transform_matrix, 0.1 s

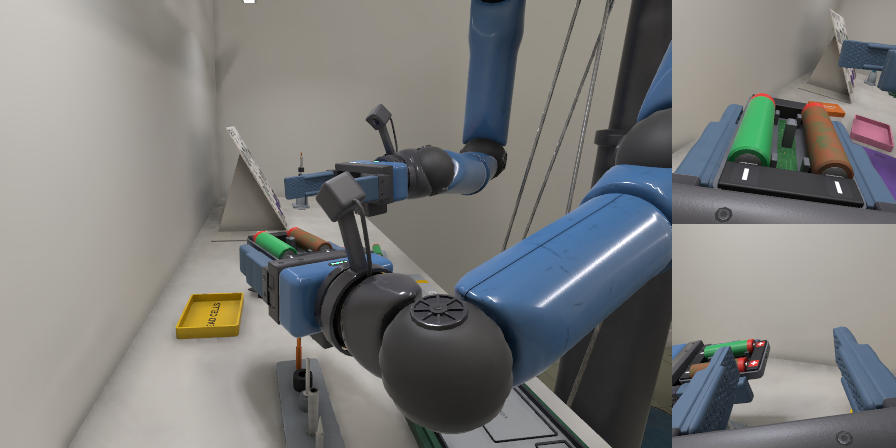R 529 20 198, 95 30 -6, 30 -95 -4, 75. L 585 97 143, 20 -98 0, -98 -20 0, 63. Base. Camera 680 489 277, -35 -91 -24, -93 36 3
right matrix: 0.075 0.296 0.952 0.529 -0.022 -0.954 0.298 0.020 0.997 -0.043 -0.065 0.198; gripper: 0.075
left matrix: 0.000 -0.980 0.197 0.585 0.001 -0.197 -0.980 0.097 1.000 0.000 0.001 0.143; gripper: 0.063
base: 0.000 0.000 0.000

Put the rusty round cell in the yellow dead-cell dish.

right matrix: 0.210 0.229 0.951 0.527 -0.021 -0.971 0.239 0.054 0.978 -0.069 -0.199 0.215
left matrix: -0.001 -0.980 0.198 0.585 0.001 -0.198 -0.980 0.097 1.000 -0.001 0.001 0.144; gripper: 0.052
